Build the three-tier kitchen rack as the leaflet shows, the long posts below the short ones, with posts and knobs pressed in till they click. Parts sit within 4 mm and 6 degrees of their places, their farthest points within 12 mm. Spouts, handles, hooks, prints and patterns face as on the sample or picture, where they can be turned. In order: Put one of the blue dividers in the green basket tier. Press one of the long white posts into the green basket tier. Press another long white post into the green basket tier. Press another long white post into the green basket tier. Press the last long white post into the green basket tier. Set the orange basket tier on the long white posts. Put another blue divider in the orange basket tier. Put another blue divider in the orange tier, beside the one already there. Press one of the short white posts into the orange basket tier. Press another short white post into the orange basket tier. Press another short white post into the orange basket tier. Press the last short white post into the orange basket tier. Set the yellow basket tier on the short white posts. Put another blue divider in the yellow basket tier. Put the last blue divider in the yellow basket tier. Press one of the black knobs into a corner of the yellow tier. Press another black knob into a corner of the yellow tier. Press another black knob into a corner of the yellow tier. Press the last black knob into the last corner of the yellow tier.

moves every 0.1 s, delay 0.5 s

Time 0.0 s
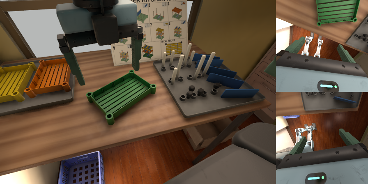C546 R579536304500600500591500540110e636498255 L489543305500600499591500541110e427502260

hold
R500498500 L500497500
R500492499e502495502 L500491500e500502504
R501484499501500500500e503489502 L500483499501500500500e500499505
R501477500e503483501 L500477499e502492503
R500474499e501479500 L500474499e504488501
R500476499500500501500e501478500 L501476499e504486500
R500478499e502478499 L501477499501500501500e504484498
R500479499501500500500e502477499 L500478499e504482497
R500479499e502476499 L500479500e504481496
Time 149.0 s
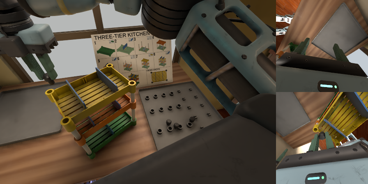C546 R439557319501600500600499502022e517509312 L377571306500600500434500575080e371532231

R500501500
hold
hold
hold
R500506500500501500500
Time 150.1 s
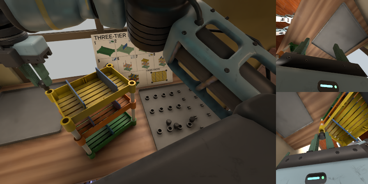C546 R434564320500600501600500502022e510513309 L377570306500600500434500575080e371532231

R500512500
R500517500
R500520500
R500521500
hold
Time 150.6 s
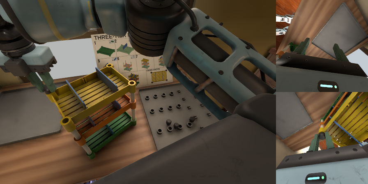C546 R434570320500600501600500501022e510517311 L377570306500600500434500575080e371532231

hold
hold
hold
hold
hold
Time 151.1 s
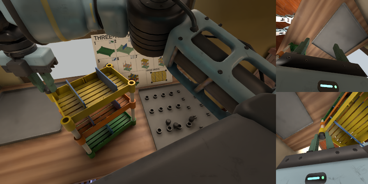C546 R433570321499600501600501501022e510517312 L376571306500600500434500575080e370533232

hold
R500511500
R500502500500500498520e499497497
R500501500
hold
R501497499
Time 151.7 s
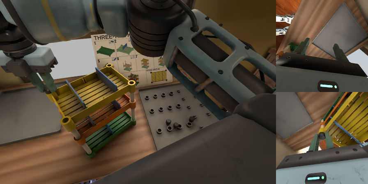C546 R433570321499600501600501501022e511517312 L376571306500600500434500575080e370533232

R501498500
R500492500
R501485501500499500500
R508482501500498500500
R518483501500496500500
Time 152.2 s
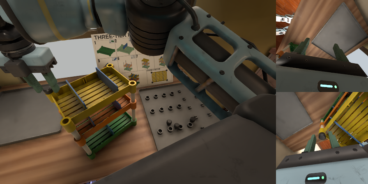C546 R434570320501600501600499501042e511516310 L377570306500600500434500575080e371532230

R533484502500492500500
R546486504499489500500e547483522
R554489505499487500500e554485522
R557493505499486499500e555489519
R557496504499486499500e555495517
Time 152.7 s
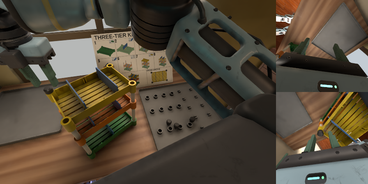C546 R436563320501600501600499503042e512513310 L377570306500600500434500575080e371532231

R557501504499487499500
R557503505500487499500
R557506505500486499500
R556510504499486499500e554509505
R555514504499487499500
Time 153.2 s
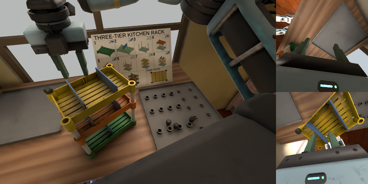C546 R462557323500600501597499525042e537505321 L376570306500600500434500575080e371532231

R553517504500488499500
R552522504500488499500
R549526504499488499500
R547531504499489499500e546523492
R543536504500490499500e543522489
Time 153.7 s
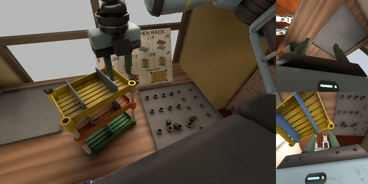C546 R496560325501600501586499551042e573510326 L377570306500600500434500575080e371532231

R538540503500491500500
R533543503500492500500
R529548502500493499500
R523551502500495499500
R518552502500496500500
